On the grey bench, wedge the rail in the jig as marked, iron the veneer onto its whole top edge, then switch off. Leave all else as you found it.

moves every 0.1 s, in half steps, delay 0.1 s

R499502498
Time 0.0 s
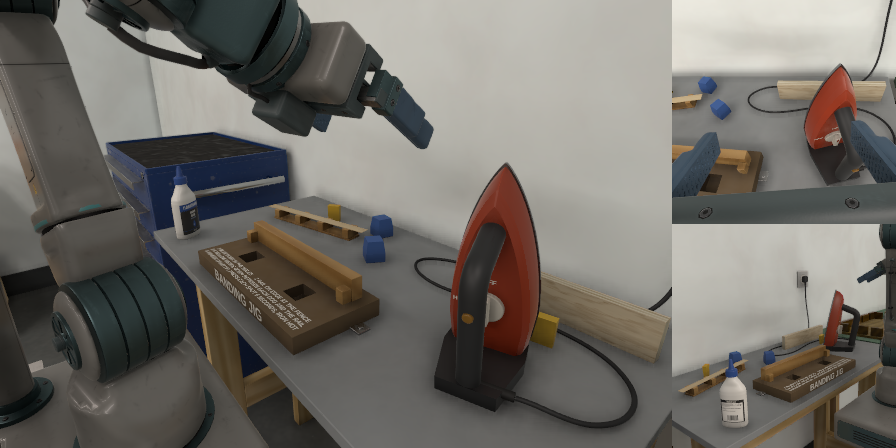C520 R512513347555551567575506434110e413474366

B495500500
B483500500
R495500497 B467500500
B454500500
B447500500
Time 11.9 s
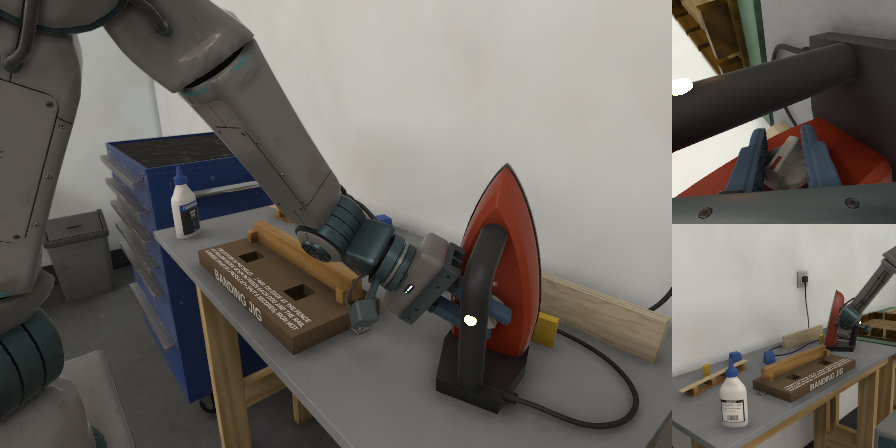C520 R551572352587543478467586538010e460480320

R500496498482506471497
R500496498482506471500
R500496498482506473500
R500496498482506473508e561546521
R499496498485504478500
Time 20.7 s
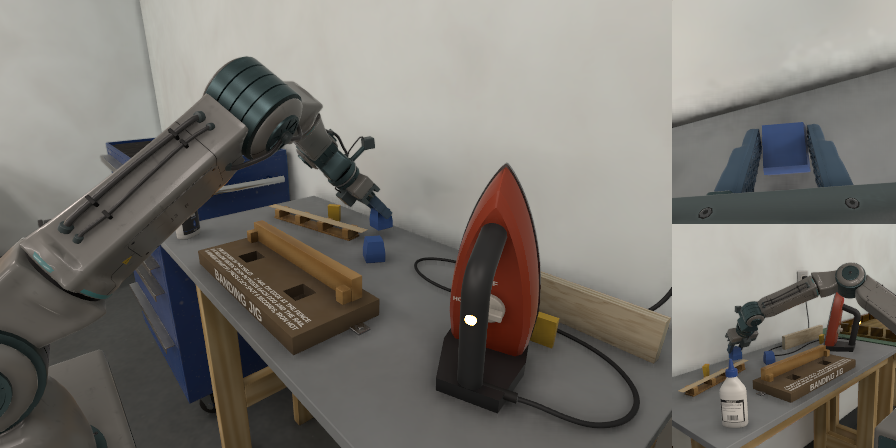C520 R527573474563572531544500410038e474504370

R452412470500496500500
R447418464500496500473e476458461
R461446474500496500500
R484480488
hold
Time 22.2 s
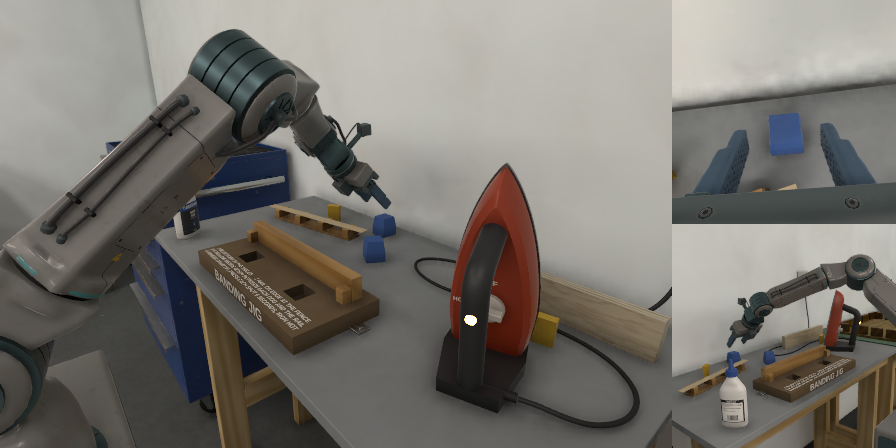C520 R525571474556572540558499419060e476504365

hold
hold
R504516501e516526510
R509530506
R514542510
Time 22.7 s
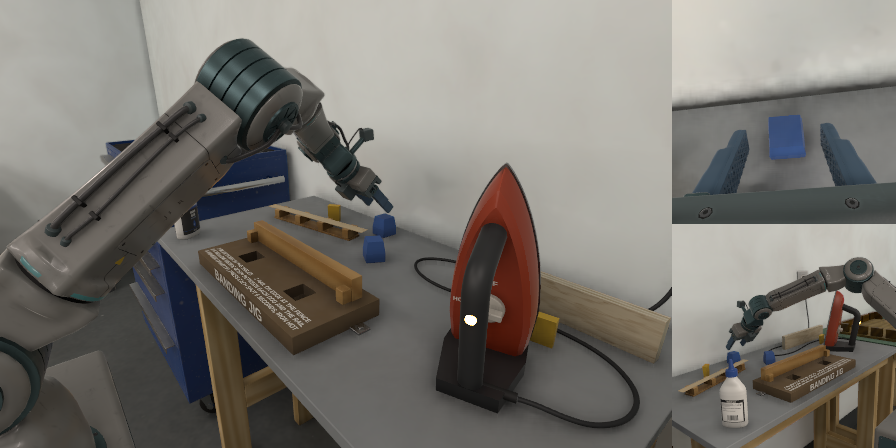C520 R527575475556572540558499419060e478506366

R514544510500498500500
R514542510
R512534509
R505520503500500498500
hold
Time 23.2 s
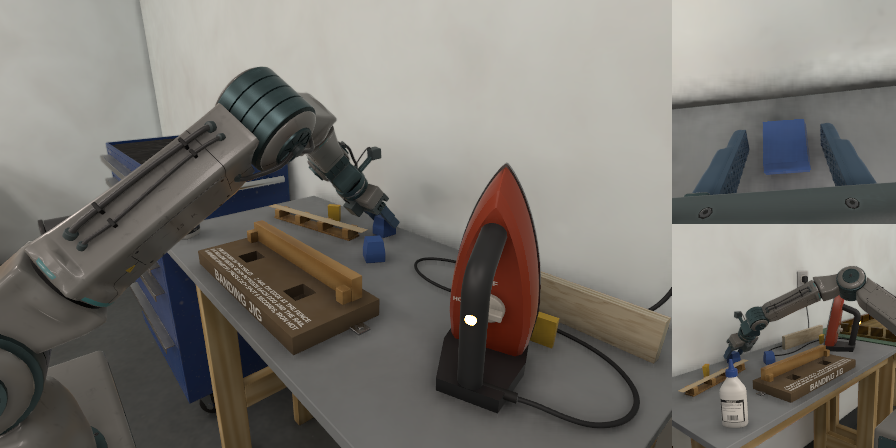C520 R530584477556572540559499419060e480512370

hold
R496500499500500500460
R496500499500500500460
R499500498500500500460
R499500498500500500490
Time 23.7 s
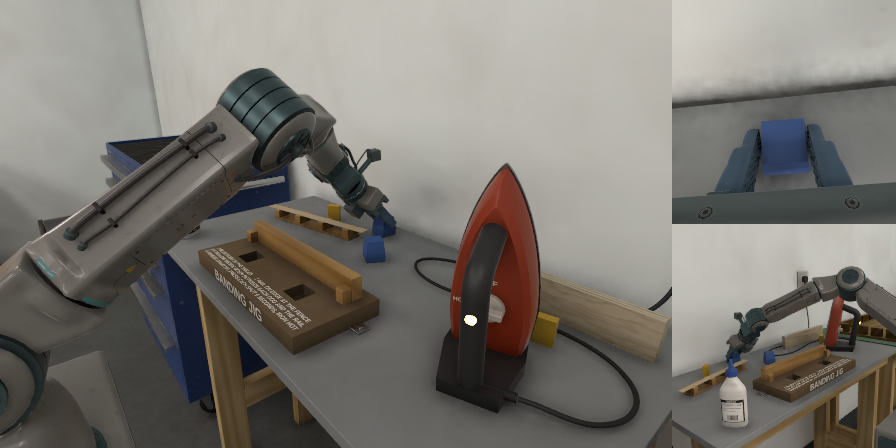C520 R530584477557572540559499419038e480512370

R499500498500500500490
R498500500500500500490
hold
hold
R497500497
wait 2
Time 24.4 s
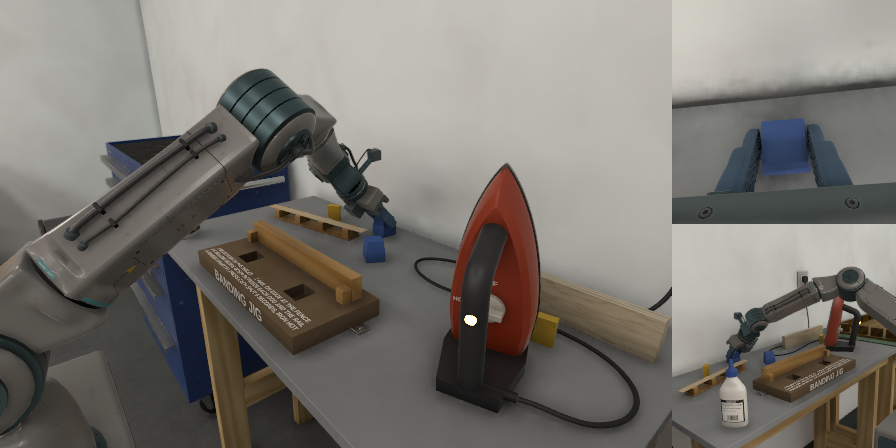C520 R530584477556572540559499419038e480512370

hold
R499488498
R499474498
R499468498
R499474498
R499484498
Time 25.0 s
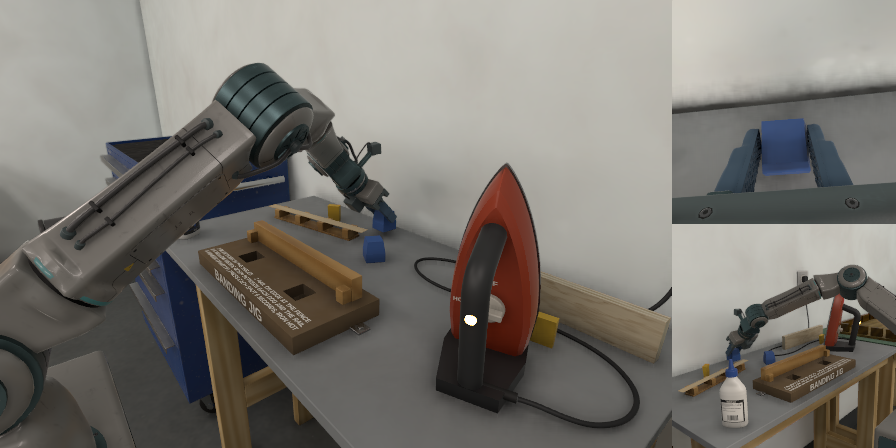C520 R530579477556572540559499419038e479510369

hold
hold
hold
hold
R497480497e508510502
R493454494
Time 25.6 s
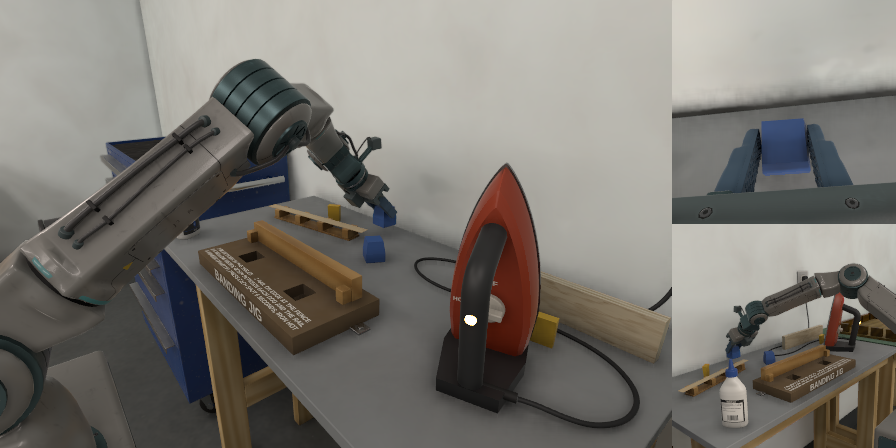C520 R530578477556572540559499419038e479510369

R481430487
R464416479
R454410470
R449412465e476456465
R439418463500498500500e475458461
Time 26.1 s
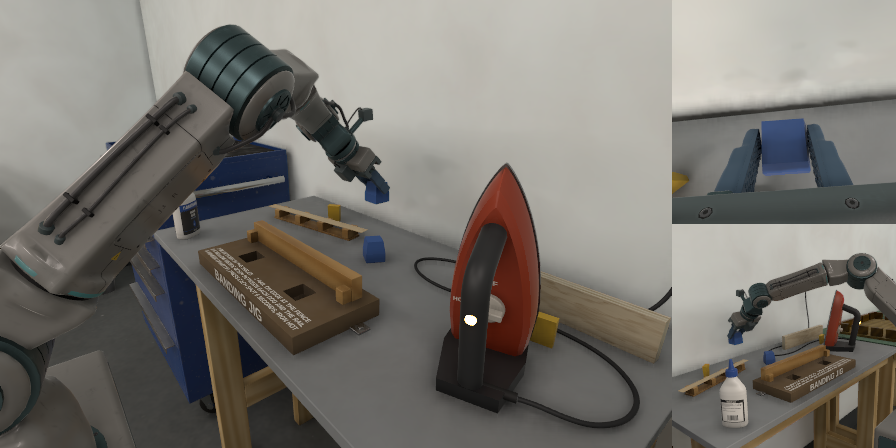C520 R523558472557572541559499419038e472497360

R434426457
R425440451
R418456447
R413474444500498500500
R409486441e445458454
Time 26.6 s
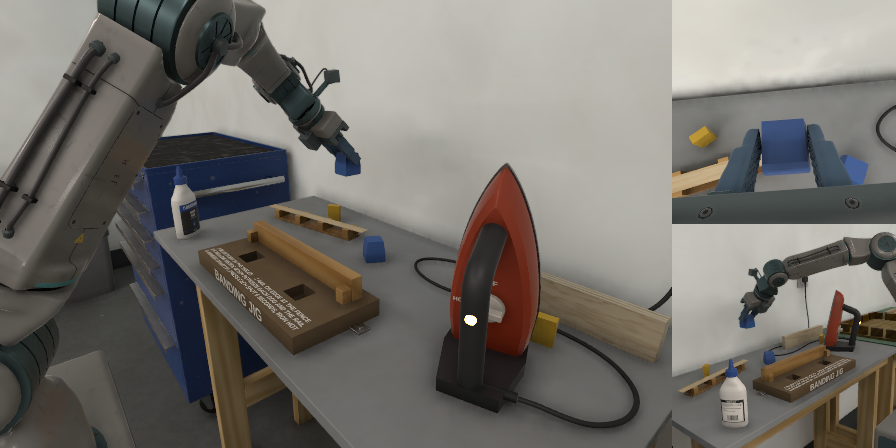C520 R504541460556572541560499420038e457482347

R407496440
R407504440
R409518443500498502500
R413532444
R422550448
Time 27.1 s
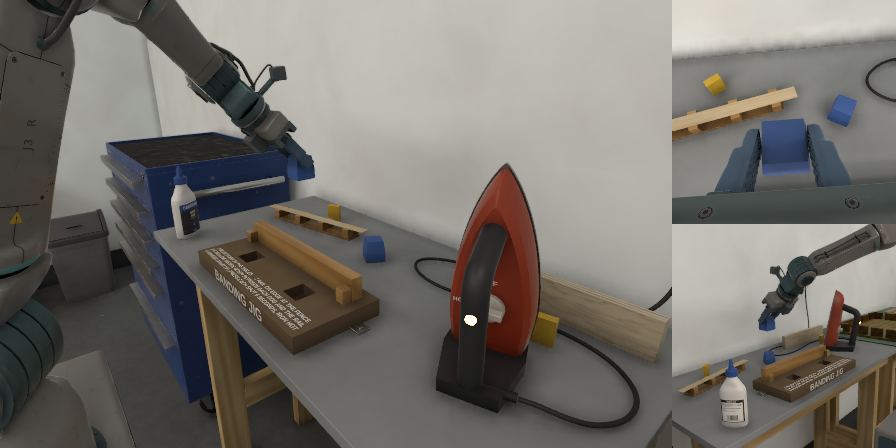C520 R480543445556572542561499421038e433471335

R429564452
R438576458
R443582462500498500500
R452584468e559510519
R461578474e582516528
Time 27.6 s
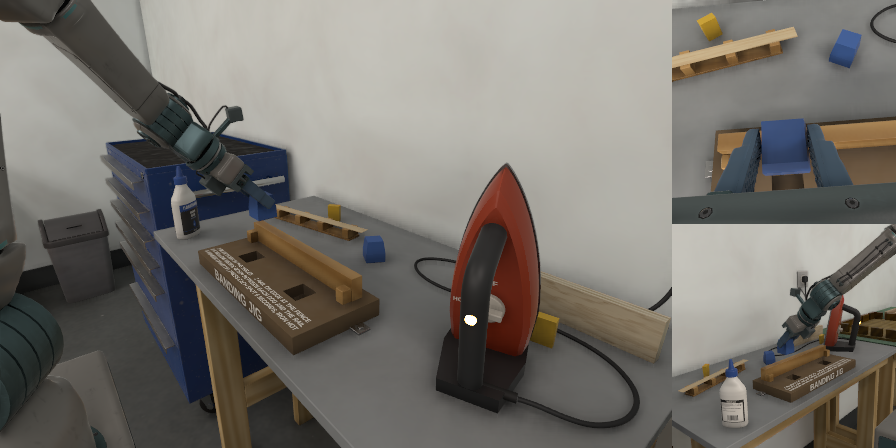C520 R464562433556572542562499421038e425469336

R475566486e586520535
R487550493e576522535
R495528497
hold
R499500498
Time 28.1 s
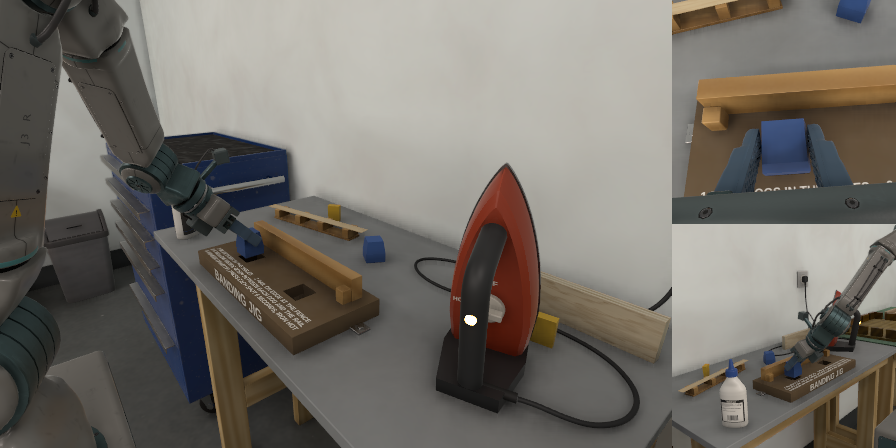C520 R459575431555572542562499421038e436472341

hold
hold
R500508498
R502516499
R502524499500500498500
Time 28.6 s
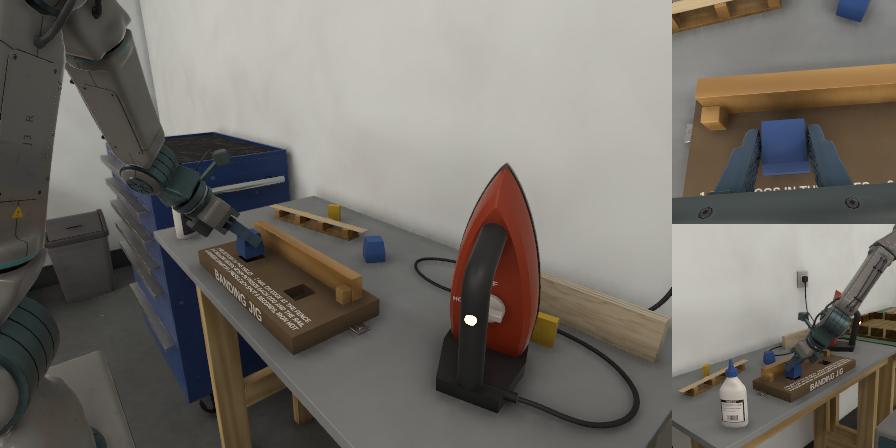C520 R460576431555572542562499421038e439473343

R499526498
R500530498
R499524498
R499514498
hold
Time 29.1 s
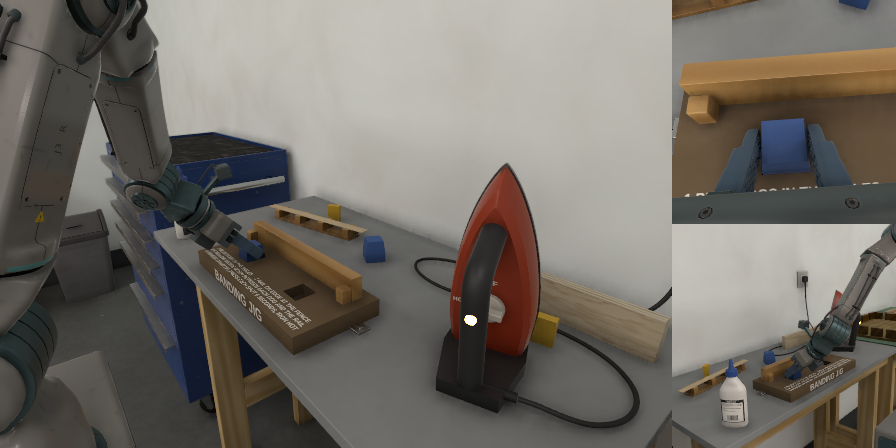C520 R460582431556571543562499421038e444476347

hold
R498502500500500500500
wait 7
R499502498500500500512
hold
hold
hold
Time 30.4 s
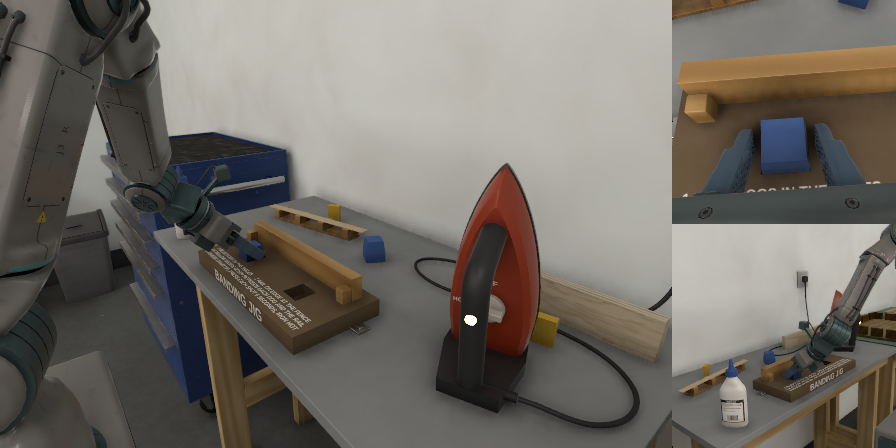C520 R460582431556571543562499421050e444476347

R498496500
R497478495
R494460492
R492444490
R501440494500502500506
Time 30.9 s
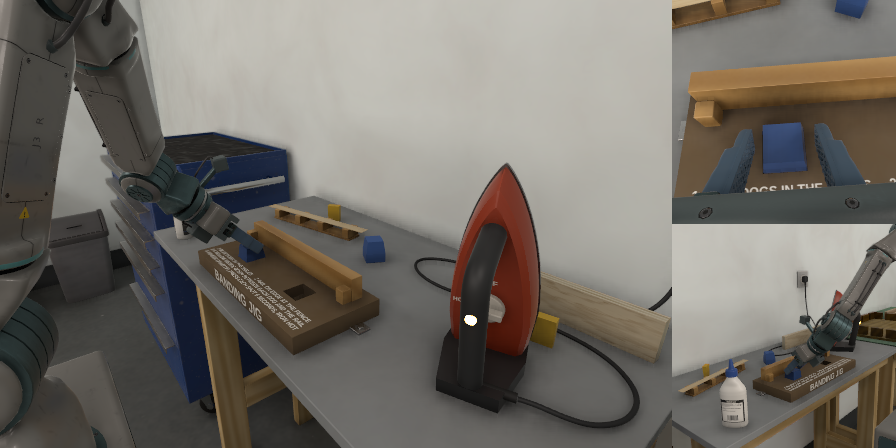C520 R459575430556571543562499421050e434472341

R527450500500508498500
R556466507502516499509
R584480512503522497500
R599486516503526495500e604530531
R607496518503530495500
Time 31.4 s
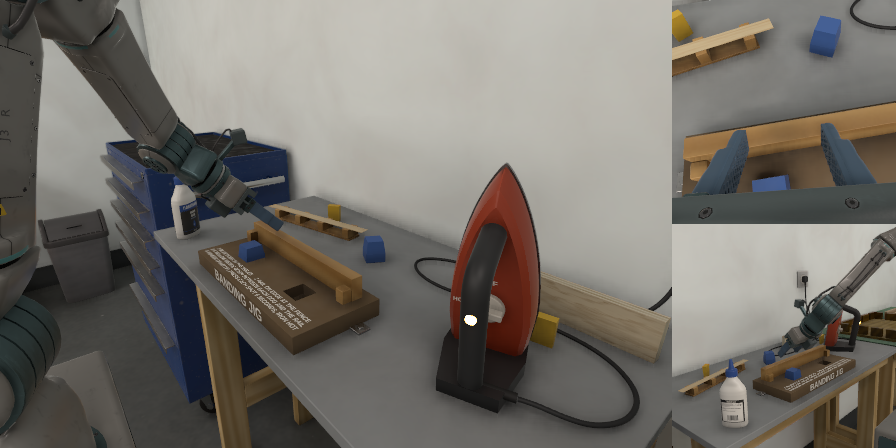C520 R475566433564569535549499413061e437472340

R609504516503530497500
R605508517501528494500
R603512517501528494500
R601520516503528495500
R591524514503526495500e573556547
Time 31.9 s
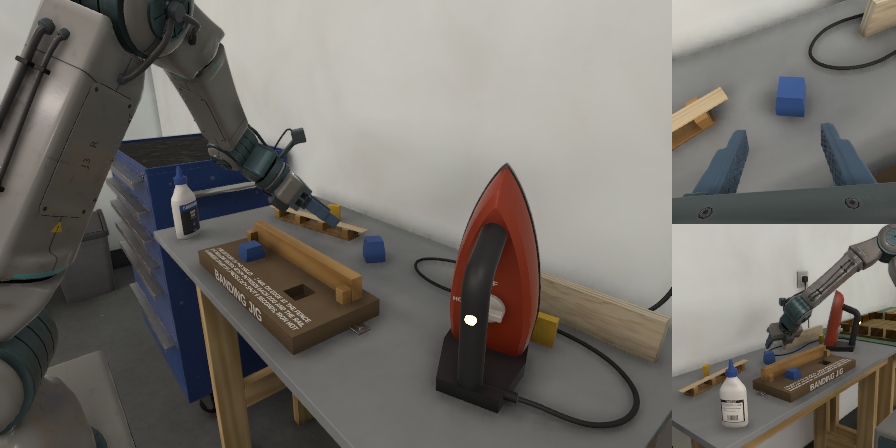C520 R504568438573566517524499403061e458483351

R569524511501518496500
R548520506501512496500
R522510501502506499500
hold
hold
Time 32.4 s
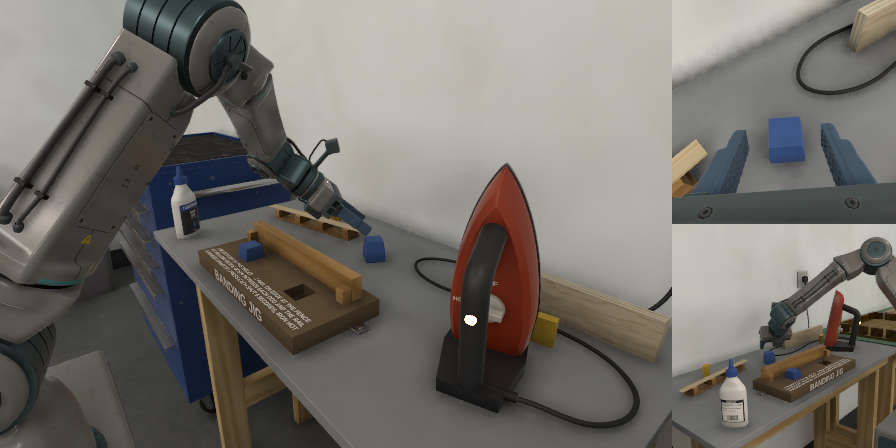C520 R515572440576564510513500401061e465490357

R496500499500500498500
hold
hold
R506514499
R514530501
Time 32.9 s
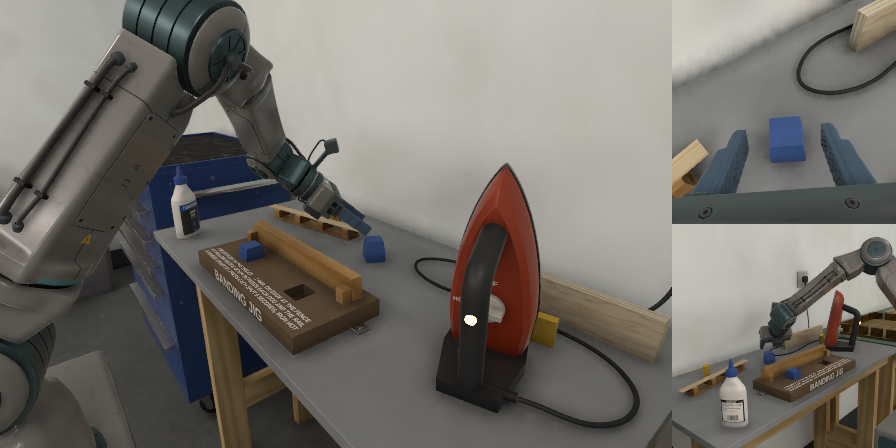C520 R516573440576564510513500401061e466490357

R520540501
R520542501500500502500
R520538501
R516534500
R508520500
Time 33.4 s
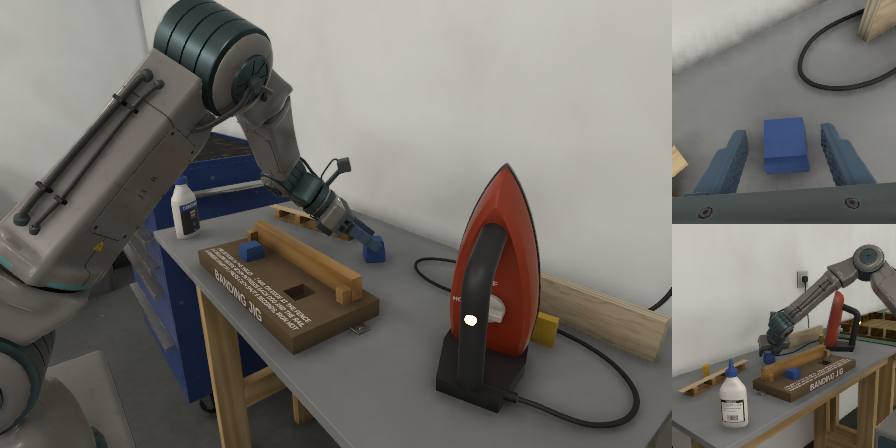C520 R521583441576565510513500401061e471496360

hold
hold
R496500499500500500460
R496500499500500500460
R499500498500500500460
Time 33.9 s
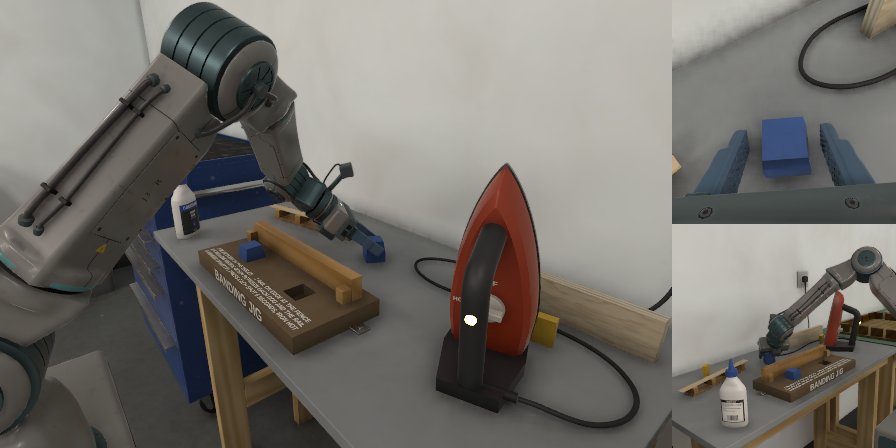C520 R521584441576565510513500401038e471496361

R499500498500500500490
R499500498500500498490
R498500500500500498490
hold
hold
hold
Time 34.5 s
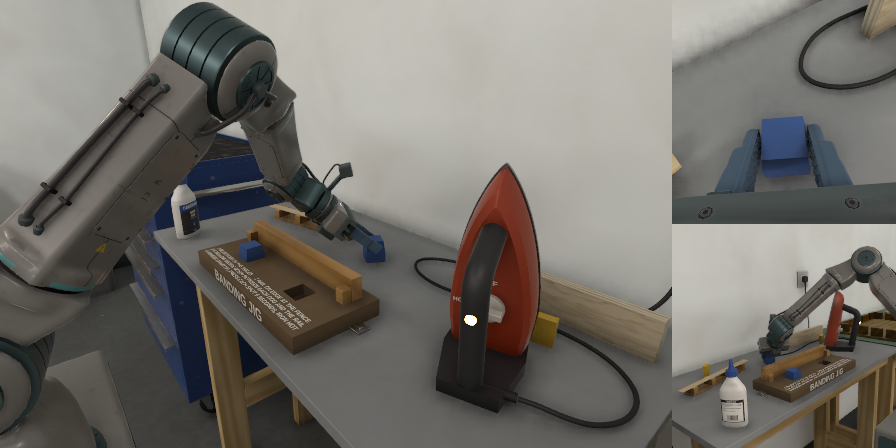C520 R521584441576564510513500401038e471496361

hold
R499480498e507504496
R496458493500502500500
R490434483500510500500
R482418473500516500500
R472410462500522500500
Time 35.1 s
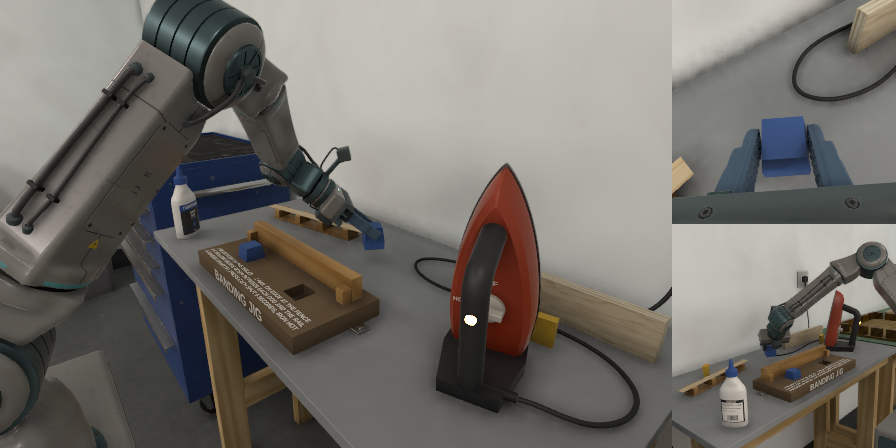C520 R520571438576564505507499400038e466490357

R466412453500528500500e467472484
R463424448500532500500
R460440443500536500500
R459456441498536500500
R456472442498536500500
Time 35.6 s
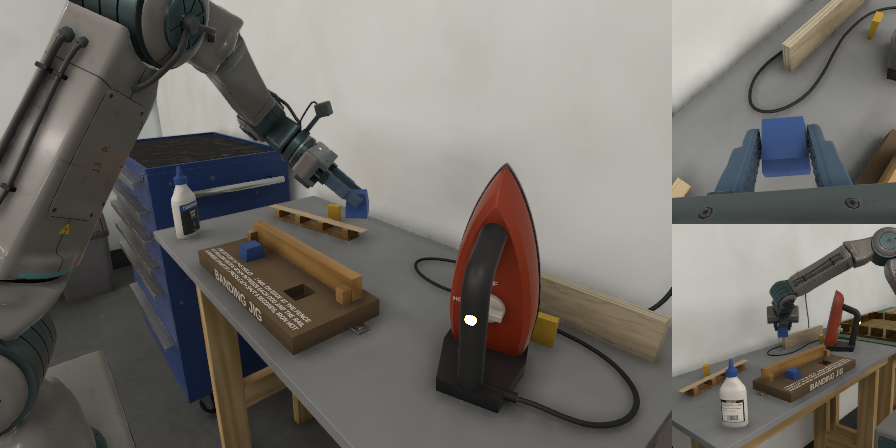C520 R510553425575564484479500402038e455482352

R456484442500536500500
R456490442500538500500
R457494440500538500500
R456502442500536500500e503502505
R455514442498536500500e509506506
